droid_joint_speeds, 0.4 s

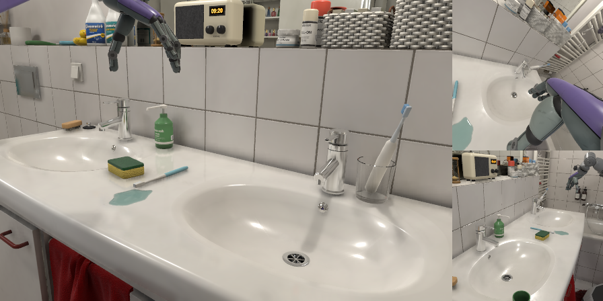R joints -69 114 4 -34 -97 59, 322 430 1140, 0 0 -100, 100 0 0, 93, tips 15 -10 122, 21 103 119, 4 105 123, -13 105 119, -28 101 98. Torso joints 647. Camera 371 -249 1162, 15 95 -27, 99 -15 3

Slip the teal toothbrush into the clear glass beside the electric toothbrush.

[0.00, 0.00, 0.000, 0.00, 0.00, 0.00, 0.15, 0.000, 0.000, 0.000, -0.012, 0.000, 0.000, 0.001, -0.125, -0.036, 0.001, -0.120, -0.017, 0.006, -0.078, 0.013, 0.000]
